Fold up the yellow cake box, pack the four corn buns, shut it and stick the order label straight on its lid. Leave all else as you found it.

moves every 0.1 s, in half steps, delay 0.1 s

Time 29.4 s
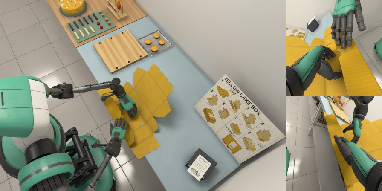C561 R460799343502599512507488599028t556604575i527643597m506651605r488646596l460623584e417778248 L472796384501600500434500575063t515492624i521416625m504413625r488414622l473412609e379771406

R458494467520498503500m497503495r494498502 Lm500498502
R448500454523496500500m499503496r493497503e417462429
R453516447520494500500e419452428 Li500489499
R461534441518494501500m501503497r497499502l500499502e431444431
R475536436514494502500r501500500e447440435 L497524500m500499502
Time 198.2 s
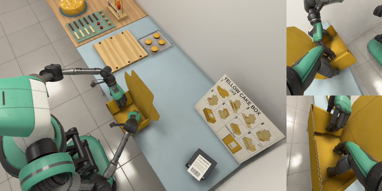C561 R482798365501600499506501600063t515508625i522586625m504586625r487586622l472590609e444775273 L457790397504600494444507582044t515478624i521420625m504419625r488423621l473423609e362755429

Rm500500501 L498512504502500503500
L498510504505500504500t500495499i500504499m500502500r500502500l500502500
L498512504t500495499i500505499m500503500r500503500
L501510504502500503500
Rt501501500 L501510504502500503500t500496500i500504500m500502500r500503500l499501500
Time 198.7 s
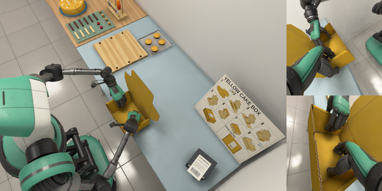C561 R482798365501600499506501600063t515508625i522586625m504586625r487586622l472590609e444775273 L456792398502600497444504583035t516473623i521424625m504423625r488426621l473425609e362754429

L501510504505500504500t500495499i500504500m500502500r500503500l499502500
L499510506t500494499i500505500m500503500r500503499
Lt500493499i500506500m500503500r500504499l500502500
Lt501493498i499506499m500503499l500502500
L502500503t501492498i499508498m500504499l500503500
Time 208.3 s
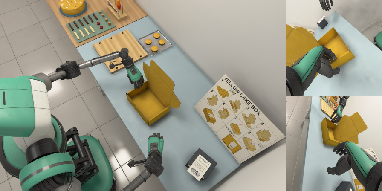C561 R513763318517598515495486599062t515508625i521585626m504585625r487586622l472590609e452765251 L483777423501600499441502580030t515476624i521430625m504431624r488430621l473428609e391743427

R514498452500492503500 L484454519499462498500i500500501
R513496448500492503500 L471462539496434495500i500501500m500502499
R511498447500494503500 L455480561495416494500
R512500449500494503500 L452486573497414492500
R513500450498494501500 L459494575496414495500m500501499
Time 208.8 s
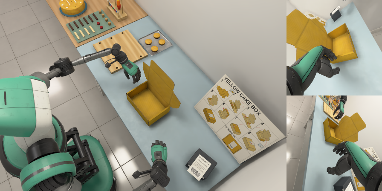C561 R517763307514598516490485598062t515508625i521585626m504585625r487586622l472590609e453763247 L477769430504600498415504552032t515476624i521430626m504429626r488430621l473428609e378744433

R514500452498494504500 L471500571497414500500
R511500467498496501500 L484506572500412503500
L493508575501412504500
L500516580501412504500
L506518578501418504500
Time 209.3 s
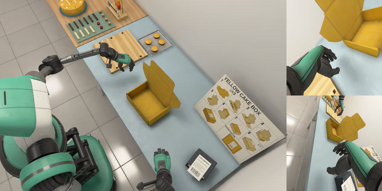C561 R519763298512598516486486598062t515508625i521585626m504585625r487586622l472590609e453761243 L470769449505600500402505480031t515476624i521430626m504430625r488430621l473428609e363744436

L505514551501446502500
L504506519501476502500
hold
hold
hold
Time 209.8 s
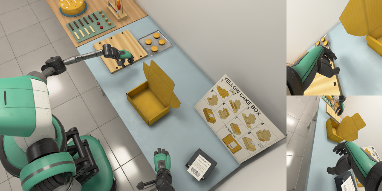C561 R519763298512598516486486598062t515508625i521585626m504585625r487586622l472590609e453761244 L471772459503600502418504443031t515476624i521430626m504430625r488430621l473428609e367745435

L500500500t500501500i500498500
Lt500509502i501490502m500495502r500505498l500501500
Lt500521502i501481502m501483503r501521485l503514495
Lt500529500i502471499m502472501r501528468l506530480
Lt500527497i502475497m502471499r502523454l506531462
Lm501481497r501509462l503517461
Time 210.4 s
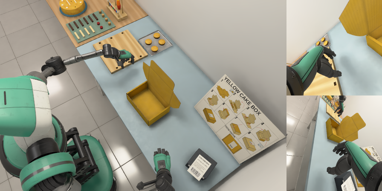C561 R519763298512598516486486598062t515508625i521585626m504585625r487586622l472590609e453761244 L471772459503600502417504444070t515496626i522409628m505413628r489451605l476444602e367745435

Lm501491498r501501482l500503473
Lr500500496l500499488
Lr500500498
Lr500499497l500500498
Rt499499500i500501500 Lr500500498
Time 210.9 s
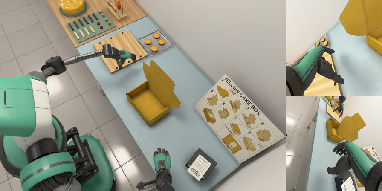C561 R519763298512598516486486598062t515508625i521585626m504585625r487586622l472590609e453761244 L471772459503600502417504444096t515512623i523396625m506394625r490461569l479461561e367745435

Rt499495501i500506501m500504501r500494499l500498500 Lr500499499l500500499
Rt500488500i501510501m501510501r501473489l503481501
Rt500483499i502516499m502516500r502457466l507456487
Rt500485498i502514498m502516499r502464451l507452463
Rt500491498m501511499r502484459l503472454
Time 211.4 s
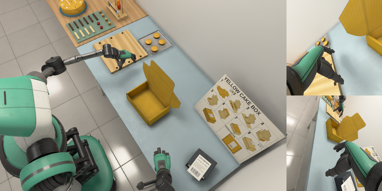C561 R519763298512598516486486598091t515493624i523600626m506598626r489548598l477555603e453761244 L471772459503600502417504444096t515512623i523396625m507394625r490460566l478461560e367745435

Rl501493469
Rl500501488
Rr500500498
Rl501500498
Rl501500498
hold
Rl500500498
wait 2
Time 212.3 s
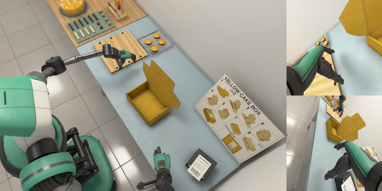C561 R519763298512598516486486598096t515488623i523604625m506606625r490540566l479538561e453761244 L471772459503600502417504444096t515512623i523396625m507394625r490460566l478461560e367745435

Rl500501499
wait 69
B500501499
B502507496
B505516491
B510527485
B514536480
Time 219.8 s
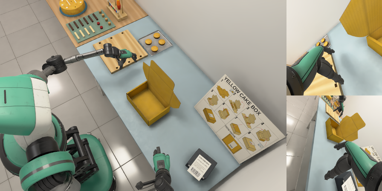C561 R518763299512598516488486598096t515488623i523604625m506606625r490540566l479539560e452761245 L473771461503600502417504445096t515512623i523396625m507394625r490460566l478461560e368745438

B518545475
B520553470
B523559465
B525564463
B527567462
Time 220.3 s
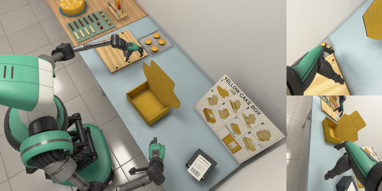C561 R513763312514598514497486599096t515488623i523604625m506606625r490540566l479539560e442761263 L484772477503600502411504454096t515512623i523396625m507394625r490460566l478461560e376745462

B527569461
B527568460
B526566461
B525563464
B522558467
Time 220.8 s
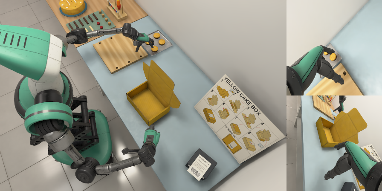C561 R508763329516598512511486598096t515488623i523604625m506606625r490540566l479539560e431761289 L501772497503600501406504466096t515512623i523396625m507394625r490460566l478461560e393745496

B519551471
B516542476
B513533481
B509523487
B505513493
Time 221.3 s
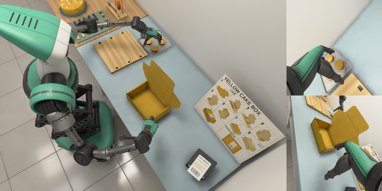C561 R506763340517598511519486597096t515488623i523604625m506606625r490540566l479539560e426761309 L514772508503600501403503474096t515512623i523396625m507394625r490460566l478461560e407745519

hold
hold
hold
hold
hold
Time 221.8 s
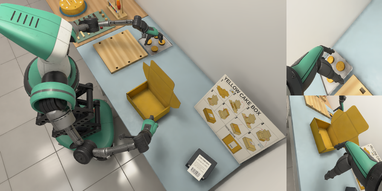C561 R506763341517598511520486597096t515488623i523604625m506606625r490540566l479539560e425761312 L515772509504600501403504475096t515512623i523396625m507394625r490460566l478461560e409745522

hold
hold
hold
hold
hold
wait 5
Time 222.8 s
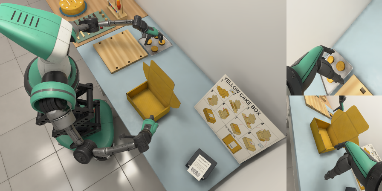C561 R506763341517598511520486597096t515488623i523604625m506606625r490540566l479539560e425761312 L515772509503600501403504475096t515512623i523396625m507394625r490460566l478461560e409745522

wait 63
L503510508500494500500t500497501i500502500m500503500
L508522514500488503500t500492501i500508500m500508500
L510530517498484504500t500488501i500510500m500512500
L510528517500482503500t500494500m500505500
L510528517500482503500t500496500m500505500
L509526516500484503500t500495501i500501500m500503500r500500499
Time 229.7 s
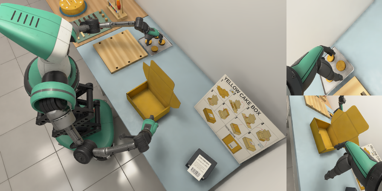C561 R506763341517598511520486597096t515488623i523604625m506606625r490540566l479539560e425761312 L517777512501600500406501466081t515502624i523407625m506404625r490460566l478461560e411746520

L506518511t500487501i500505501m500507500r500500497l501500498
L502506506500496500500t500498500i500501500m500501500r500500499l501500500
L500500500t500503499i500498500r500500501
Lm500498500l500500501
hold
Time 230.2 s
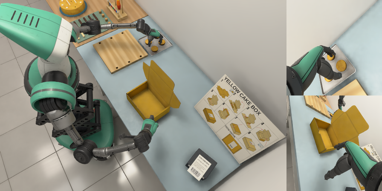C561 R506763341517598511520486597096t515488623i523604625m506606625r490540566l479539560e425761312 L518781515500600500409500458073t515496625i523409626m506408625r490460565l479461559e412747518

hold
hold
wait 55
L501534502500510500500t500496500i500501500m500503500
L502566503500518500500t500493500i500504500m500505500
L500574503m500505500
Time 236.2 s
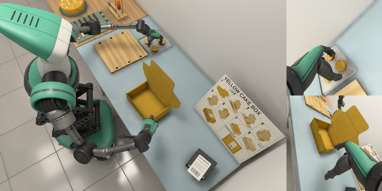C561 R506763341517598511520486597096t515488623i523604625m506606625r490540566l479539560e425761312 L518785515500600500407500462074t515497624i523408626m506409625r490460566l479461560e412747518

L500548500500506500500t500494500i500504500m500505500
L499524498t500495500i500504500m500505500
L500510500t500495500m500505500
L500508500t500495500i500504500m500505500
L500514500t500496500i500504500m500505500
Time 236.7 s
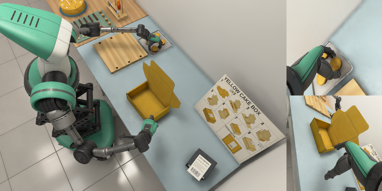C561 R506763341517598511520486597096t515488623i523604625m506606625r490540566l479539560e425761312 L519794515500600500406500467058t515489624i523414626m506417625r490460566l479461560e411750517

Lt500496500i500504500m500505500
L498506501t500501500i500504500m500501500
Li500504500m500499500
Li500505500
Li500505500
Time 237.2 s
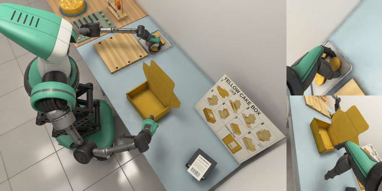C561 R506763341517598511520486597096t515488623i523604625m506606625r490540566l479539560e425761312 L518796515500600500406500467053t515488624i523420626m506419625r490460566l479461560e411751516

Li500505500
Li500506500
Lt500497500i500501500m500501500
Lt501492500i500502499m500503499r500500498l500500498
Lt501491499i500502499m500504499r500500497
Lt501492499i500504499m500504499r500500497l501500497
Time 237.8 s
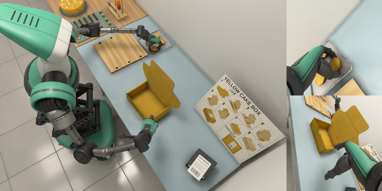C561 R506763341517598511520486597096t515488623i523604625m506606625r490540566l479539560e425761312 L518796515500600500406500466049t515486624i524423625m506420625r490460565l479461559e411751516

Li500505500m500503500r500500497
Lt500494500m500503500r500500497l501499497
L502498499r500500497
Lt500493500i499506499m500504500r500500497l500500498
Ll500499498
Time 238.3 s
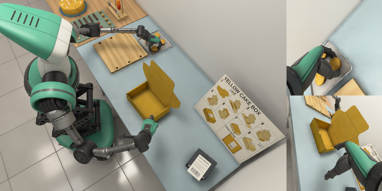C561 R506763341517598511520486597096t515488623i523604625m506606625r490540566l479539560e425761312 L519796515500600500406500466047t515485624i524425626m506422625r490460561l479460555e411751516

hold
Lt501492499r500499498
hold
hold
Lr499499499l500499499
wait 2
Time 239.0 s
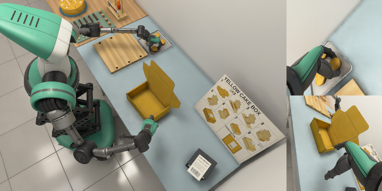C561 R506763341517598511520486597096t515488623i523604625m506606625r490540566l479539560e425761312 L519796515500600500406500467044t515484624i523425625m506423625r490458557l478458552e411751516

hold
hold
hold
hold
Lt500493499i500506499m500503499r500499500
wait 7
L500486500
L500474500
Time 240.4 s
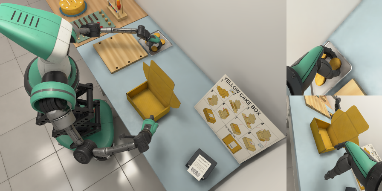C561 R506763341517598511520486597096t515488623i523604625m506606625r490540566l479539560e425761312 L519796515500600500406500467042t515483624i524427625m507424625r490458557l478458552e411751516

L500466500
L496462495
L477440472500508497500
L454420445501518494500e463482535
L430424423501520494500e451482539
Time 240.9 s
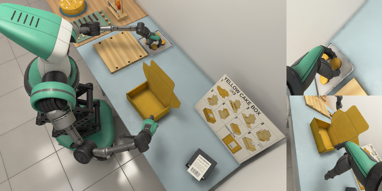C561 R506763341517598511520486597096t515488623i523604625m506606625r490540566l479539560e425761312 L517787513501600500405501468042t515483624i524427625m507424625r490458557l478458552e410749518

L416444410500518497500
L402460401500516497500
L392470396500516500500
L389476391500516500500
L392480386498516501500
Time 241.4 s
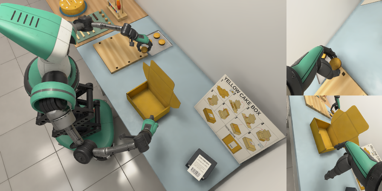C561 R506763341517598511520486597096t515488623i523604625m506606625r490540566l479539560e425761312 L496773490505600501402505483042t515483624i524427625m507424625r490458557l478458552e397746526

L406484380498524501500
L421488377498532501500
L437492365498544501500
L451492354498554501500e553534458
L477494352500558503500t502493500i499504500e574534442
